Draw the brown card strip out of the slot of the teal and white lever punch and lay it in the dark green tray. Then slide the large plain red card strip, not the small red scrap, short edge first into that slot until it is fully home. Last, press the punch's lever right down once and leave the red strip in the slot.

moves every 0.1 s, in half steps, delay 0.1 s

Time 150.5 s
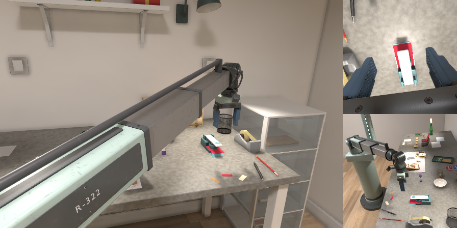C517 R561586492500600500404500473080e547532470

done
